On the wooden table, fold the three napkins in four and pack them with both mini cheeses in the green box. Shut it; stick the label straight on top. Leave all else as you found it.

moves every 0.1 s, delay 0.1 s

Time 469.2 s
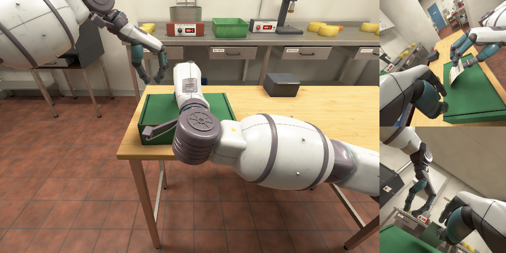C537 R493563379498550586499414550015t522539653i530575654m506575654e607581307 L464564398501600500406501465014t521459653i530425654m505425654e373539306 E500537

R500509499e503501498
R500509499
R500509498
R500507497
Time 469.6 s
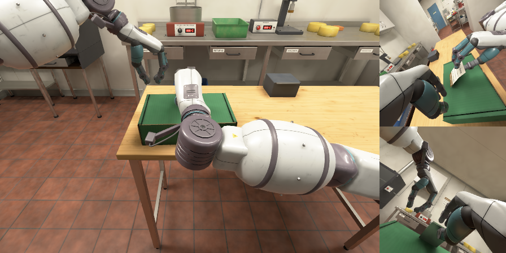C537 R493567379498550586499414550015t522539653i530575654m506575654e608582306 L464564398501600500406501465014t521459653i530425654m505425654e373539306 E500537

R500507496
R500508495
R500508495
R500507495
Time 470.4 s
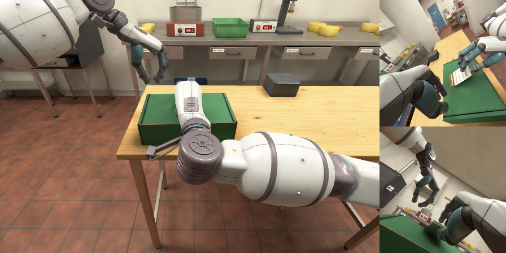C537 R493573375498550586499414550015t522539653i530575654m506575654e609585304 L464564398501600500406500465014t521459653i530425654m505425654e373539306 E500537

R500505498
R500504499
R500503499
hold
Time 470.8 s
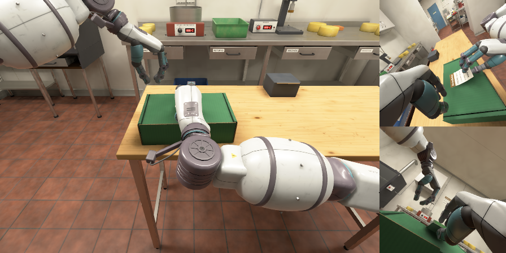C537 R493575374498550586499414550015t522539653i530575654m506575654e609587303 L464564398501600500406501465014t521459653i530425654m505425654e373539306 E500537

R500501500
hold
Rt499501501
hold
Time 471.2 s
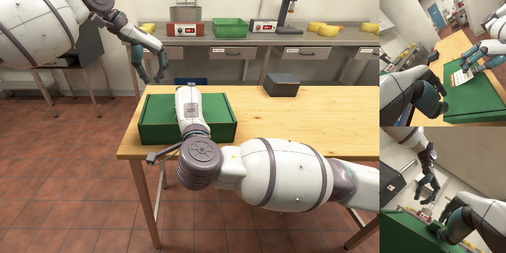C537 R493576374498550586499414550015t522539653i530575654m506575654e609587303 L464564398501600500406500465014t521459653i530425654m505425654e373539306 E500537

L501500500500501500500
L504500500
L507501499500502501500
Rt500499499 L510501499500503501500
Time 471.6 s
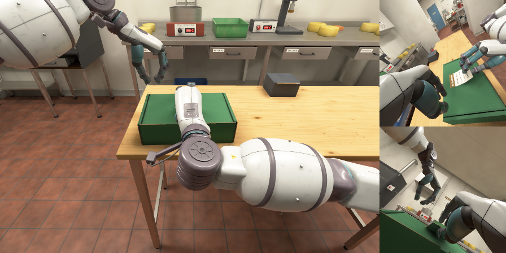C537 R493576374498550586499414550014t521540654i530575654m506575654e609587303 L465564398501600500406501466014t521459653i530425654m505425654e374539306 E500537

L513501498500504500500
L516503498500505500500
L518504498500506500500
Rt501499500 L519505498500506500500
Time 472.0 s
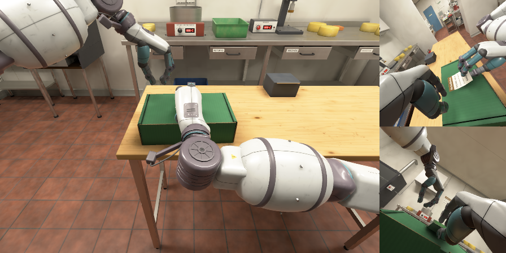C537 R493576374498550586499414550015t521539653i530575654m506575654e609587303 L470565397500600500404500471014t521459653i530425654m505425654e377539309 E500537

L518505497500506500500
L518506497500506500500e510500506
L517507497500506500500
L517507497500506500500
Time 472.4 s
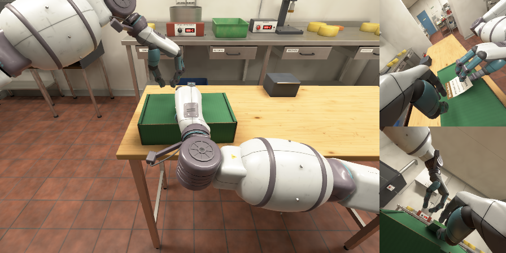C537 R493576374498550586499414550016t521539653i530575654m506575654e609587303 L478567396500600500402500480014t521459653i530425654m505425654e382540312 E500537

Rt500501500 L517508497500505500500
L516508497500505500500
L517509496500505500500
L518510496500505500500
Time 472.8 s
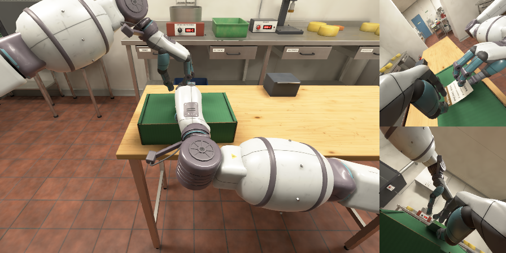C537 R493576374498550586499414550015t522539653i530575654m506575654e609587303 L486570394500600500401500490014t521459653i530425654m505425654e388542315 E500537

L516512497500504500500
L512512498500504499500
L506513499
L502512500500501500500e501503500
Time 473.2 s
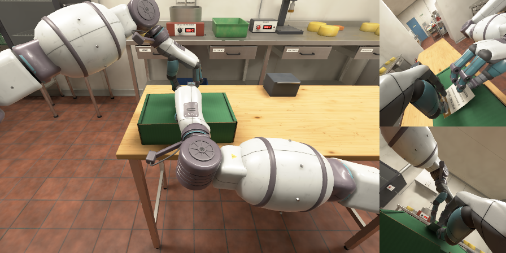C537 R493576374498550586499414550015t522539653i530575654m506575654e609587303 L492575393500600500400500495014t521459653i530425654m505425654e391545317 E500537

L501510500
L501507500
L500506499
L500505500t501500500i500499500
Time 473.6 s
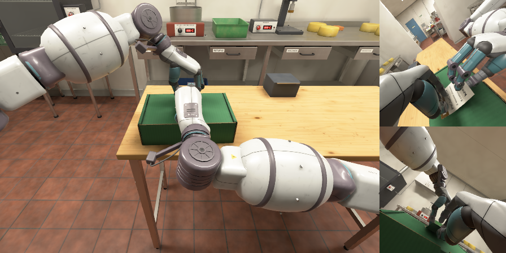C537 R493576374498550586499414550015t522539653i530575654m506575654e609587303 L492579393500600500400500496014t521459653i530425654m505425654e391547317 E500537

Lt501494498i500503499m500502499
Lt502489497i500507498m501504499
Rt499501500 Lt502485495i500509497m501505498
Lt502487496i500507497
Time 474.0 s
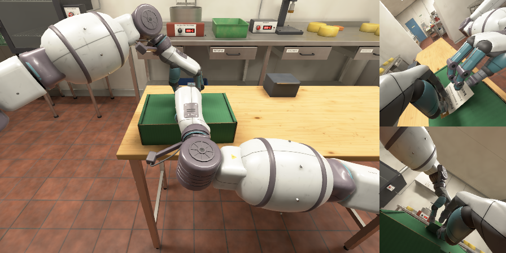C537 R493576374498550586499414550015t521539653i530575654m506575654e609587303 L492580393500600500400500496007t521455651i529428653m506427653e391547317 E500537

R500499501498500500500 Lt501494498i500503499
R500499502496500500500t499500500 Lt499512504i500493503m499494503
R500499502494500500500 Lm499493503
R500499502492499500500t500499500 Li500493503
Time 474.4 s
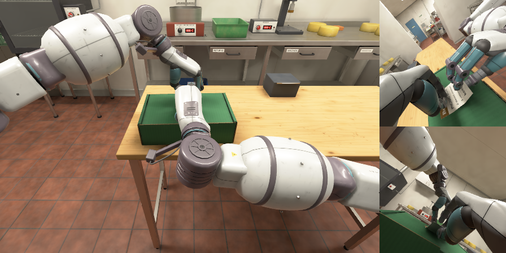C537 R493576375498553585499415553014t521540653i530575654m506575654e609587303 L492580393500600500400500496000t522449650i530431652m506429652e391547317 E500537

R500498503490499500500e499489506 Lt499507502i500494502
R500498504489500499500 Lt500506502m500497501
R500499504489500499500 Lm500498501
R500499503489500500500 Lt500505502i501496501
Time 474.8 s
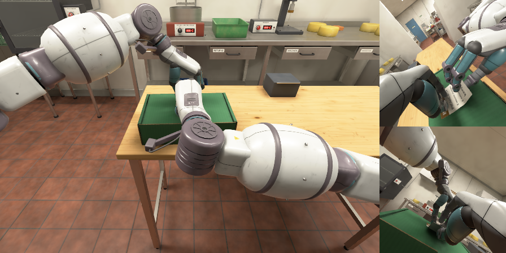C537 R493575375497564577498423564015t521540653i530575654m506575654e608583305 L492579393500600500400500496012t521457653i530426654m506424654e391547317 E500537

R500499503489500500500
R500498503489500500500e496489506 Lt499506501
R500498504489500500500 Lm500500501
R500498503489500499500t501500500 Lm500501500
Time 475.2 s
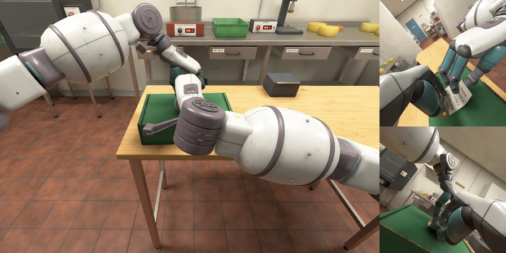C537 R493576376498575566498434575015t521539653i530575654m506575654e606580308 L493579393500600500400500496014t521458653i530423655m506423655e391547317 E500537

R500500501492500499500 Li499500500
R500500501
Lt500503501i499501500m500501500
L500501501
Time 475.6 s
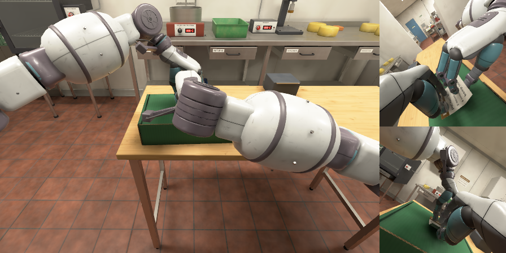C537 R493576376498582557497443582015t522539653i530575654m506575654e605577309 L493579393500600500400500496016t521460653i530423655m506424655e391547317 E500537

hold
Li500501499m500501499
Lt500501500
hold
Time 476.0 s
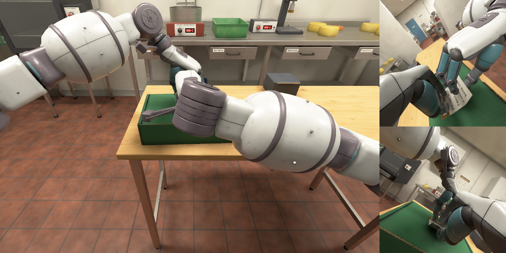C537 R493576376498582557497443582015t522539653i530575654m506575654e605577309 L493579393500600500400500496016t521461654i529425655m506425655e392547317 E500537

hold
Rt500500501 Lt500500499
hold
Rt499500500
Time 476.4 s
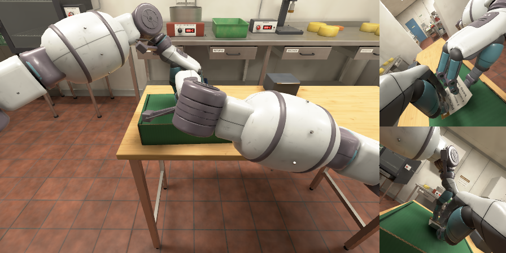C537 R493575376498582557497443582015t522539653i530575654m506575654e605577309 L493579393500600500400500496015t522461654i529425654m506425654e392547317 E500537

L500502500t499499500
L500503500
L500504500
R500501500499500500500 Lt500499500
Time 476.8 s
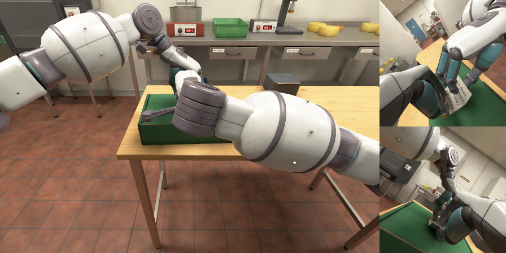C537 R493575376498582557497443582015t521539654i530575654m506575654e605577309 L493579393500600500400500496015t521461653i529425654m506425654e391547317 E500537

R500501501498500500500
R500500501497500500500 Lt500498500
R500500501496500500500
R500500501495500500500 Lt500498500
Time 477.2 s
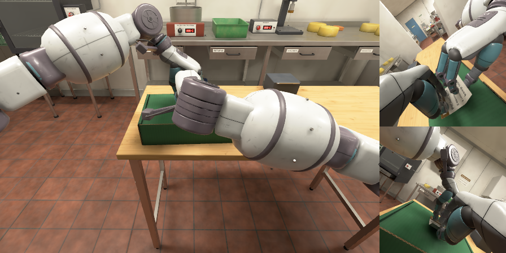C537 R493576376498584554497446584015t521539653i530575654m506575654e605577310 L493579393500600500400500496014t521460653i529425654m506425654e391547317 E500537

R500500501495500500500 Lt500498500
R500500501495500500500
R500500500494500500500
R500500499494500500500t501500500 Lt500498500
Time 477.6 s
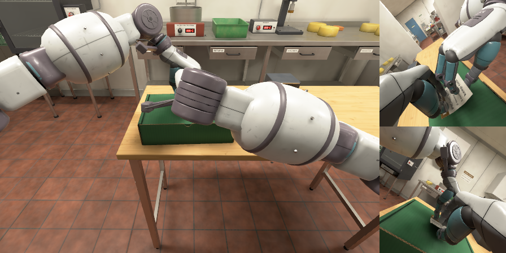C537 R493575376498587549497451587015t521539653i530575654m506575654e604576311 L492579393500600500400500496014t521460653i529425654m506425654e392547317 E500537

R500500498494500500500
R500500497495500500500
R500499496495500500500 Lt500498500
R499499495496500500500t500498500
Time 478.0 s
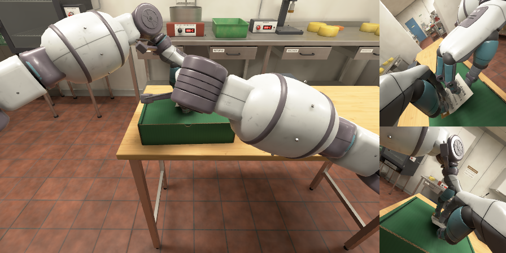C537 R493576375499591541497459591014t521541653i530575654m506575654e602575311 L492579393499600500400499496013t522459654i529425654m506425654e392547317 E500537

R499499496497500500500t500499500 L500505500
R500500498t500501500e500495501
hold
hold
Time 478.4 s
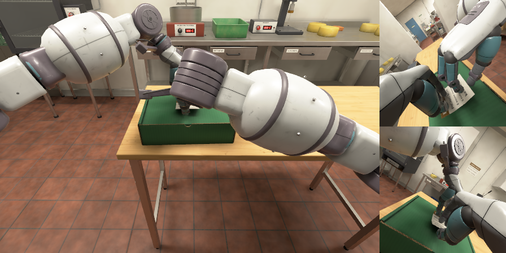C537 R493576373499593537497463593015t521540653i530575654m506575654e602575312 L492579393500600500400500496013t521458654i529425654m506425654e391547317 E500537

hold
hold
hold
R500501502 Lt500500499
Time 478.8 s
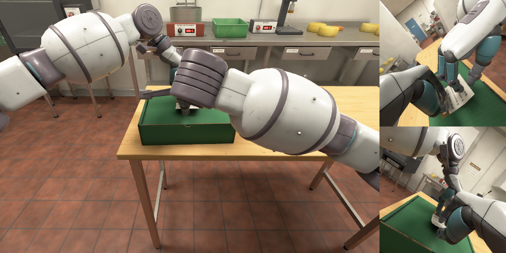C537 R493576373499593537497463593014t522541653i530575654m506575654e602574312 L492580393500600500400500496013t521458654i529425654m506425654e391547317 E500537

R501502502
hold
hold
R500500501
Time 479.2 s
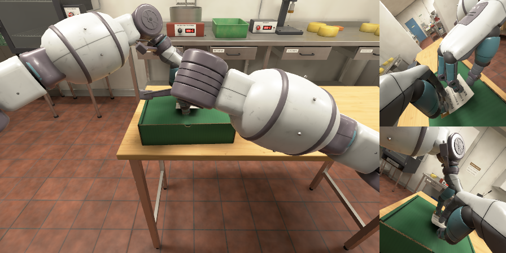C537 R493576374499593537497463593014t522541653i530575654m506575654e602574312 L492580393500600500400500496013t521459653i529425654m506425654e391547317 E500537

hold
R500500500 Li501500501
R500500498 Lt500499501
R500500495
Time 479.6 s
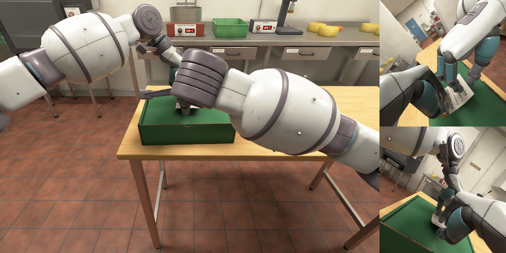C537 R493576373499593537497463593014t522541653i530575654m506575654e602574312 L492580393500600500400500496013t522459653i530425655m506425654e391547317 E500537

R500499492
R500498490 Lt499500500
R500497490
R501496491
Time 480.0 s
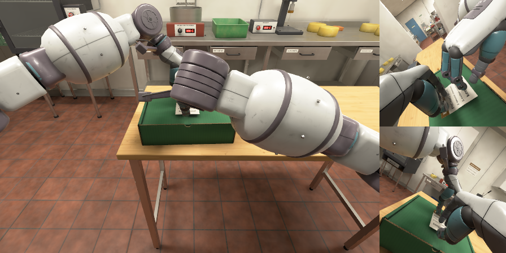C537 R493575370498593538497462593014t522541653i530575654m506575654e602575312 L492580393500600500400500496013t521459654i530425655m506425654e391547317 E500537

R501494491
R501493492
R501494494
R501496497 Li499500499
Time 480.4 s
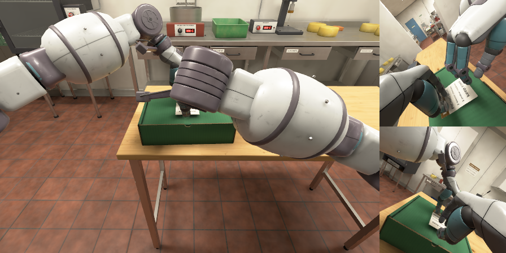C537 R493573366498593538497462593014t522541653i530575654m506575654e602574312 L492580393500600500400500496013t521459653i530425655m506425654e391547317 E500537

R501499499
hold
R500501501
Lt500501500
R501500501t500498500i500503500m500503500
R504497500t500494500i500506500m500506500
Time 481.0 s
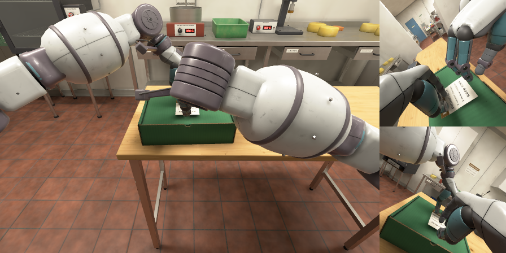C537 R494572365499593537497463593014t522541653i530575654m506575654e602573312 L492580393500600500400500496013t521459653i529425654m506425654e391547317 E500537

R509493499500499500500t500491500i500509500m500509500e510493497
R513490498499498500500t500489500i500511500m500510500e514490495
R517487498499498500500t500489500i500511500m500511500
R521484498499497500500t500488500i500511500m500511500
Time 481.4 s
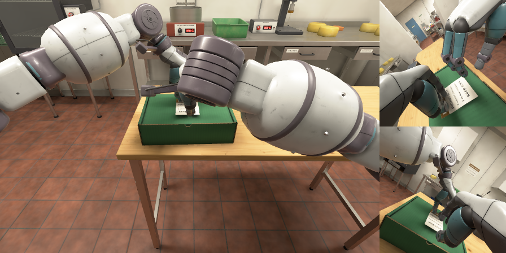C537 R497569364498593537496463593031t521532653i530584654m506584654e606571311 L492579393500600500400500496013t521459653i529425654m506425654e391547317 E500537

R526483498499497500500t500488500i500511500m500511500
R530483498499497500500t500488500i500511500m500511500
R533484499499497500500t500489500i500511500m500511500e532489481 L501503501
R535487501499497500500t500489500i500511500m500511500 L500498500
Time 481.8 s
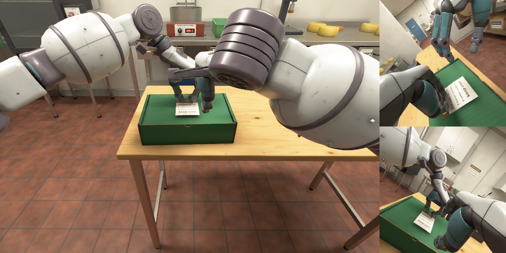C537 R509561363497593536491464593063t521516653i530600655m506600654e619567303 L492580393500600500400500496013t521459653i529425654m506425654e392547317 E500537

R535489501498498500500t500489500i500511500m500511500 L500493497t499501500
R535491501498499500500t500488500i500511500m500511500 L500490489
R535491501498499500500t500488500i500511500m500511500 L500493482t500499500
R536491501498499500500t500488500i500511500m500511500e527491475 L500498479e486499492
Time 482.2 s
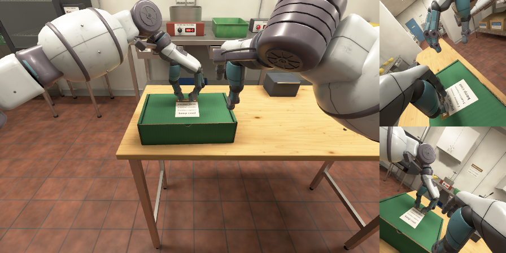C537 R522556363496594534489466593087t521504654i530612655m506612654e629564296 L493577391500600500400500496014t521460653i529425654m506425654e390546316 E500537

R536492502498499500500t500489499i500511500m500511500e526490474 L501503482
R537493503498499499500t500490498i500506500m500511500e526491473 L500507490
R538494504498499499500i500506499m500508500 L500510497
R538494505498499500500 L500509500
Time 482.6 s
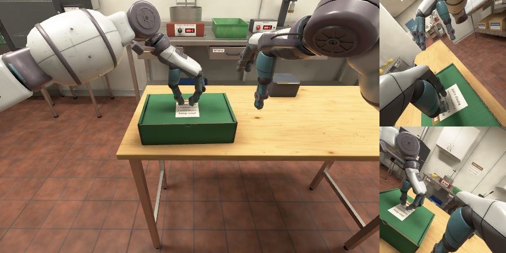C537 R538553364496595531487469594116t521490653i530627655m506626654e640561285 L493578384500600501400500496013t521459653i529425654m506425654e385547314 E500537

R538495505498499500500 L500507500
R539495505498499500500 L500505500
R539496506498499500500 Lt500501500
R536497507499499500500e516492475
